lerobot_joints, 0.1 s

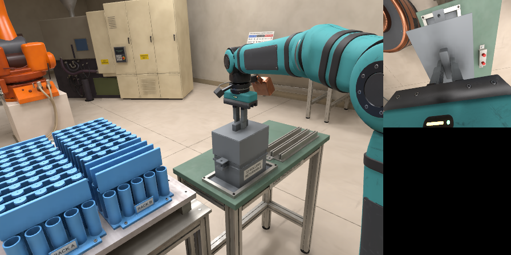R joints 50 2 97 0 81 63, 456 -471 182, 0 0 -100, 92 -39 0, 18. Camera 211 358 536, 43 -82 -38, -90 -44 -8
{"j1.pos": 49.9, "j2.pos": 1.6, "j3.pos": 96.8, "j4.pos": -0.2, "j5.pos": 81.3, "j6.pos": 63.1, "grip.pos": 16}

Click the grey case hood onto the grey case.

{"j1.pos": 49.9, "j2.pos": 1.8, "j3.pos": 97.9, "j4.pos": -0.2, "j5.pos": 80.0, "j6.pos": 63.1, "grip.pos": 0}
